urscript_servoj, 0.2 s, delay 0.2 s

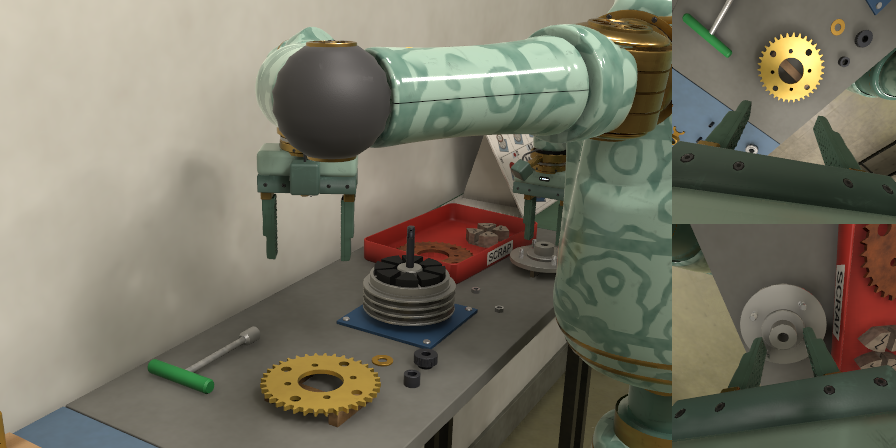R joints 51 75 -77 132 88 -90 -4, 294 -310 904, 0 0 -100, 100 0 0, 45. L joints 101 71 -99 128 123 -104 29, 360 304 1052, 0 0 -100, -87 -50 0, 75. Torso joints 389. Base. Camera -196 1081 1402, 53 -79 -32, -83 -56 0
servoj([0.8814, 1.3039, -1.3486, 2.3005, 1.5339, -1.5703, -0.0710]) # right
rq_move(150) # right
servoj([1.7643, 1.2431, -1.7306, 2.2312, 2.1393, -1.8213, 0.5071]) # left
rq_move(80) # left
set_torso([0.389])
set_base([0.000, 0.000, 0.0000])

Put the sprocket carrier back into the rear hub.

servoj([0.8420, 1.2782, -1.3647, 2.2614, 1.4700, -1.5263, -0.0864]) # right
